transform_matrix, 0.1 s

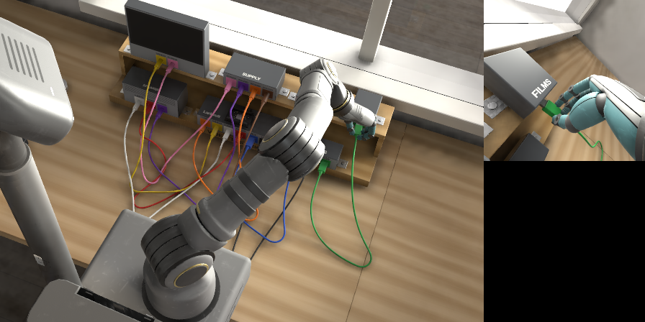R 577 -196 920, 11 -2 -99, 9 -100 3, 8, tips 11 27 104, 20 51 106, 3 46 106. Base. Camera -395 -268 2160, 53 19 -83, 39 -92 4
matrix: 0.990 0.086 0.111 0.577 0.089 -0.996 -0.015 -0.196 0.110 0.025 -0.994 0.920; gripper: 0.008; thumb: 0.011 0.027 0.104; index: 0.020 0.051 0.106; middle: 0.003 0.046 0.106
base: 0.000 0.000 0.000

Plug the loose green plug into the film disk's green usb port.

matrix: 0.991 0.078 0.111 0.577 0.080 -0.997 -0.016 -0.196 0.110 0.025 -0.994 0.920; gripper: 0.000; thumb: 0.015 0.049 0.096; index: 0.018 0.040 0.102; middle: 0.004 0.034 0.100
